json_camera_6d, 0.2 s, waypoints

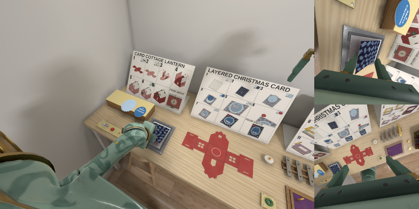R 462 -58 393, 0 70 72, 79 44 -43, 110. L -23 149 683, 27 19 94, 39 -92 7, 50. Base. Head 29 46. Camera 659, 0 -70 -72
{"right": {"position": [0.462, -0.058, 0.393], "rotation": [0.618, -0.563, 0.549, 0.787, 0.442, -0.431], "gripper": 0.110}, "left": {"position": [-0.023, 0.149, 0.683], "rotation": [-0.878, -0.351, 0.327, 0.393, -0.917, 0.071], "gripper": 0.050}, "base": [0.000, 0.000, 0.000], "head": [0.500, 0.799]}

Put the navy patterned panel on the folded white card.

{"right": {"position": [0.462, -0.057, 0.393], "rotation": [0.618, -0.563, 0.549, 0.786, 0.443, -0.431], "gripper": 0.110}, "left": {"position": [-0.024, 0.161, 0.693], "rotation": [-0.877, -0.351, 0.328, 0.429, -0.879, 0.207], "gripper": 0.050}, "base": [0.000, 0.000, 0.000], "head": [0.500, 0.799]}
